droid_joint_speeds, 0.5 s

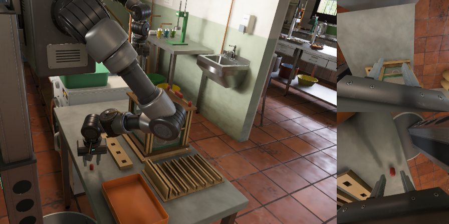R joints 41 23 -127 116 -20 -64 73, 145 -97 36, 6 23 -97, -96 27 0, 40. L joints 101 30 -120 98 -65 6 43, 535 254 305, 0 0 -100, 91 -41 0, 50. Torso joints 933. Base. Camera -183 -975 762, 56 70 -45, 81 -57 12

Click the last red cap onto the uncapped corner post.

[-0.08, 0.04, 0.07, -0.09, 0.09, 0.05, -0.18, 1.00, 0.00, 0.00, 0.00, 0.00, 0.00, 0.00, 0.00, 0.54, -0.001, 0.000, 0.000, 0.000]
